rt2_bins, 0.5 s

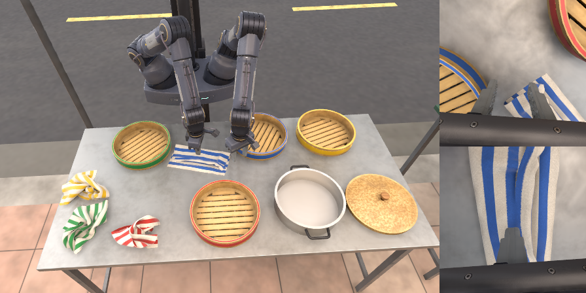R 440 13 789, 0 -1 -100, 96 -26 0, 0. L 516 186 832, 0 0 -100, 46 -89 0, 44. Base. Camera 1286 64 1796, -65 4 -76, 8 100 -2

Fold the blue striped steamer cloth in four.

0 123 130 121 129 128 125 255 123 132 128 128 128 70 176 128 128 128
